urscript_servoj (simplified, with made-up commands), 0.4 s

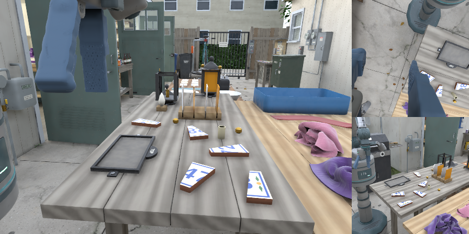R joints 11 14 122 0 44 -11, 451 -84 258, 0 0 -100, 0 100 0, 90. Torso joints 292. Base. Camera 586 -411 310, -5 96 -29, 100 5 0
servoj([0.1963, 0.2512, 2.1275, 0.0004, 0.7632, -0.1968])
rq_move(0)
set_torso([0.292])
set_base([0.000, 0.000, 0.0000])

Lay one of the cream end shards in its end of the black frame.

servoj([0.0879, 0.1877, 2.2229, 0.0127, 0.6271, -0.0567])
rq_move(88)
